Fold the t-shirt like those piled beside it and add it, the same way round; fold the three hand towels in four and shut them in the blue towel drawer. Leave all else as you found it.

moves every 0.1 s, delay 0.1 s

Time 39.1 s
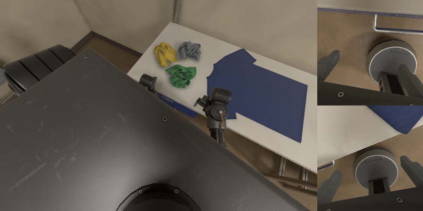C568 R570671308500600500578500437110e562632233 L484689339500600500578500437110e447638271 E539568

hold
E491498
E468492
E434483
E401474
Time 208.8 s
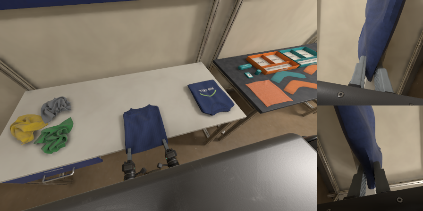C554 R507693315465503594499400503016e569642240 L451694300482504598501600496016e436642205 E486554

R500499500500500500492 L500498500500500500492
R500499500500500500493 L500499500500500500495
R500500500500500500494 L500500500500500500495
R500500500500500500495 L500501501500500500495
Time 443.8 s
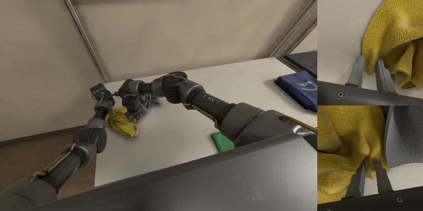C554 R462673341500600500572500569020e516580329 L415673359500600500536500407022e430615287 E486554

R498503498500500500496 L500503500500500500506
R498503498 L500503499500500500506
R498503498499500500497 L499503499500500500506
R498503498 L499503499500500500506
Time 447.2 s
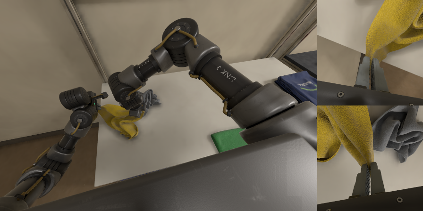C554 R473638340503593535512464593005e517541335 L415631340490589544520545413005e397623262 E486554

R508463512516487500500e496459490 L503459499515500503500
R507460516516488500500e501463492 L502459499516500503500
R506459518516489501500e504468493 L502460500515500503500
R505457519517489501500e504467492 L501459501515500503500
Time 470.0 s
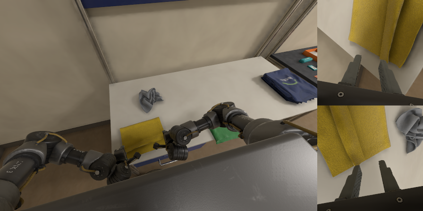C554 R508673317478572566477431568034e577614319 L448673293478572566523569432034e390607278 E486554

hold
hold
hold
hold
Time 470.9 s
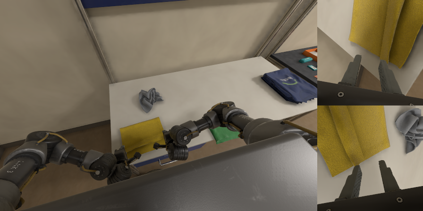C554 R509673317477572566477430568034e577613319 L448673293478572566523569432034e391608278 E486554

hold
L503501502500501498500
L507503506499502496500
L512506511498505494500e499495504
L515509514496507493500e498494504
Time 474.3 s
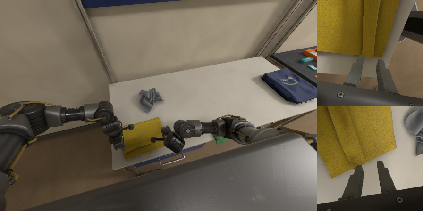C554 R506674320482583553474444578027e587624302 L447676297508597479532478408025e390583294 E486554

R499501508490500496500e472542411 L500504501
R502503508490501496500e452533418 L499505501499500500500
R500502507489501496496e438521436 L498504502499500499496
R499503507487500495500e427510456 L498506502498500499500
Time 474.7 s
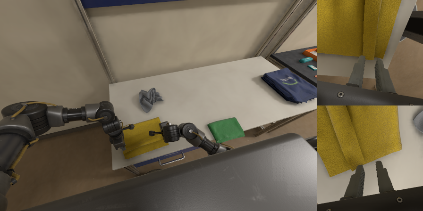C554 R506675324486590541471457585023e577640268 L447678297507597478532477408020e390583295 E486554

R498504507483500493500e424502474 L499507503
R498503503486500495500e450498491 L500506501
Re486499502
Re511501506 L500500500500500500500
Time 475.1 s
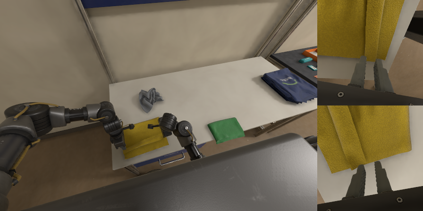C554 R506677326492597522468476592019e551643255 L447680298508597476531475408016e392585295 E486554

R501499500e517501507
R500501501497500499497e503500507 L501500501500500500496
R499505503490500496500 L500504502499500500500
R497508504483500494500 L499507502498500499500
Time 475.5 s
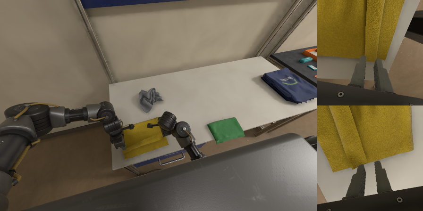C554 R505677326493598520468479592019e554643257 L446680298508597476531475408016e391585295 E486554

R497510503480500493496 L498508502498500499500
R498508502483500494500e477493522 L499507502498500499500
R500504500490500496500e495497516
R501501500e508500510
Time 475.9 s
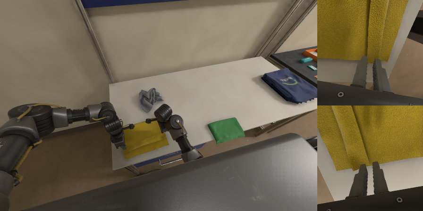C554 R505680327501600497467503594012e543640263 L446683299509596473531472409012e393586294 E486554

R501500499500500500500e512502506 L501499499500500500503
R500501500499500500497e511501506 L500500499500500500497
R500505500493500498500 L499503500
R500509501487500495500 L499506501499500500500
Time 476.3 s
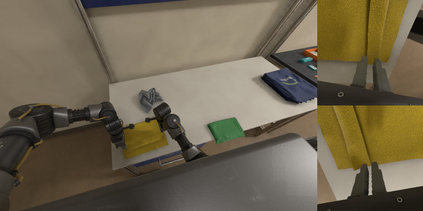C554 R505681327502600494468507594007e545641267 L446683299510596473531471409014e392586295 E486554

R499510500485500495500 L500507502498500499500
R500508500489500496500 L500506501
R500506499494500498500 L500504500499500500500
R501503498497500499503
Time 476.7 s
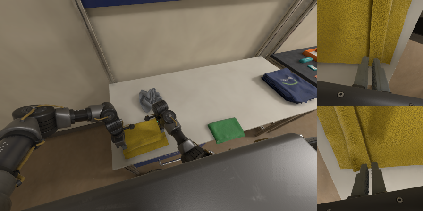C554 R505684327508597477468524592007e540638273 L446686299510595471531469410008e394588294 E486554

R501501499499500500503 L500500500500500500503
R501500500500500500503 L500500500500500500503
R500500500500500500497 L500500501500500500503
L500500500500500500503
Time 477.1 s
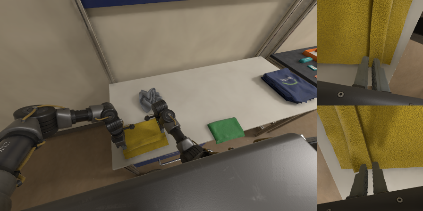C554 R505685327509596475469527591010e539638274 L446686299510595471531469410009e394588295 E486554

L500500500500500500497
R500500500
L500500500
hold
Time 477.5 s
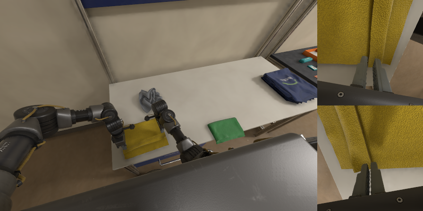C554 R505685327509596474469527591005e540638274 L446686299510595471531469410008e394588295 E486554

hold
hold
R499506500 L500505500
R498512500 L500510500
R499515500 L500513499500500500504
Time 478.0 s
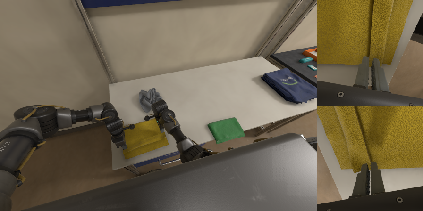C554 R505686327509596474469527591005e539638274 L446687300510595471531469410007e395588295 E486554

R500513500 L500512500500500500504
R500509500 L500509500500500500504
R500506499501500500508 L500506500501500500506
R501503498506500502500 L501503498506500502500
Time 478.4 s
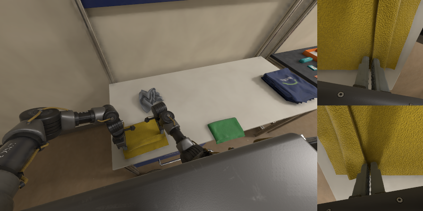C554 R505691327509596474469527591005e540638274 L446691299510595471531469410007e396591294 E486554

R501502496511500504514 L501503496510500504512
R502502496512500504500 L502502495511500504500
R502502495509500503509 L501503496508500502507
R502502495506500502500 L501502496506500501500
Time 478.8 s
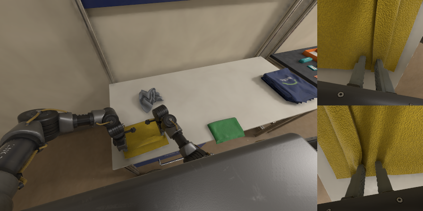C554 R505691326505599485468516593020e544640270 L446692299506598480531479407018e394592293 E486554

R501502495505500502508 L501502497504499501506
R501502495504500502500 L501502496503500501500
R502502495503500501509 L501502496503500501506
R502502494503500501500 L501502495503500501500
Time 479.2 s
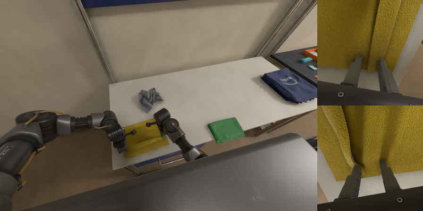C554 R505691324502600493468508594036e548641265 L447692298505599487532486406030e393592292 E486554

R502502494503500501509 L501502495502500501505
R502502494 L501502495502500501500
R502503494502500500509 L501502496502500501506
R502503494 L501502495
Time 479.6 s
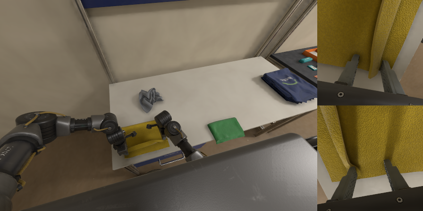C554 R506691322501600496468504595052e551642262 L447692296503600491532491406041e393593291 E486554

R503503494502500501509 L501502496501500501506
R503503495 L501502496
R503503494501500501508 L501502496501500500505
R502503494501500500500 L501502495501500500500
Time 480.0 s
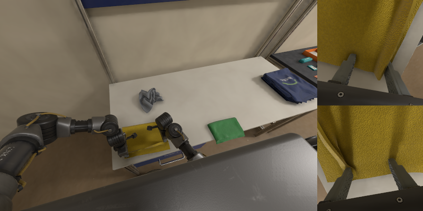C554 R507691321500600498468502595068e553643259 L448692295502600494532493406053e393594291 E486554

R502504494502499500509 L501502495501500500506
R502504495 L501502495e502500501
R503504494501500500509 L501502496500500501506
R503504494501500500500 L501502496
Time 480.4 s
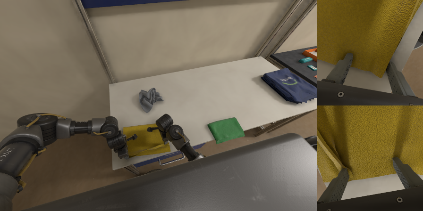C554 R507691319500600500468500595083e554643258 L448692293502600496532495405064e393594290 E486554

R504504494501500500509 L500502496500500500505
R504505494 L500502495500500500500
R504505494502499500500 L500502496
R503504496502499500500
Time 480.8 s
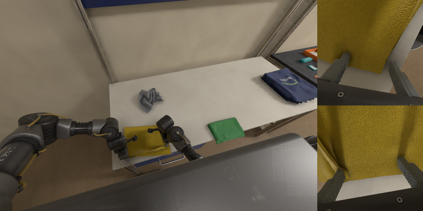C554 R508691317500600500469500595099e555643256 L449692292502600497532496405074e393594290 E486554

hold
hold
R501504501502499500490
R501502503504499501490
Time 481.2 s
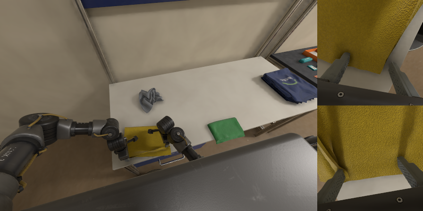C554 R508691316499600501468499595099e556643255 L449692292502600497532497405074e393594290 E486554

R500502505504499501490
R499502507503500500490
R499503509502500500480
R498503509501499500476 L499502499499499500500
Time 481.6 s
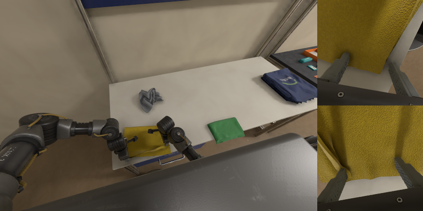C554 R507691318499600503468497595084e557643256 L449692292502600497532497405075e393595291 E486554

R498503508
R497502508502500500490
R498502508502500500489
R498502508501500501490
